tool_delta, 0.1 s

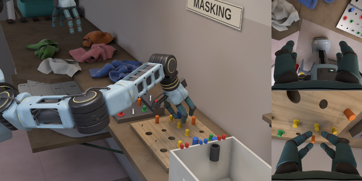R 158 603 1186, 35 90 26, -60 0 80, 21, tips 19 -19 132, 19 19 131, -19 18 131, -19 -18 131. L -279 396 1554, 0 100 0, 67 0 -74, 112, tips 19 66 131, 19 -66 131, -19 -66 131, -19 66 131. Base. Camera 667, 0 40 92, 100 0 0

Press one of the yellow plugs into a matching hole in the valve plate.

R500500500500500500499t500500499i500499500m500500500r500500500 L500500500 B500500500
